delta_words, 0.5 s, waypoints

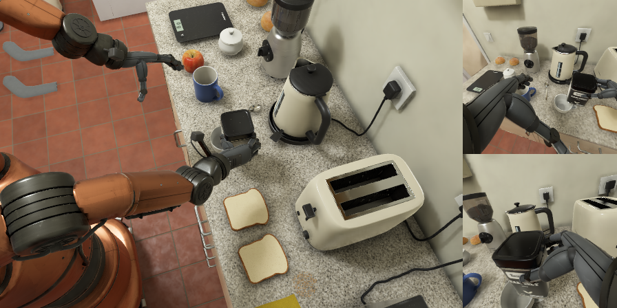R 36 752 441, -2 52 85, 100 -1 3, 66, tips 12 1 106, 18 80 106, 3 80 106, -11 76 102. L -145 650 520, 49 74 -47, -57 -14 -81, 81, tips 13 31 89, 18 -110 90, 3 -111 91, -11 -111 87. Camera 921, 2 89 46, 100 -3 0

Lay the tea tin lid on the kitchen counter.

R left 3 near 3 tipaway 0 close 15t505562480i499465498m500474495r501493500 L right 118 near 34 tipaway 13 cw 28 tipleft 1t500500500i500499500m500500500r500501500
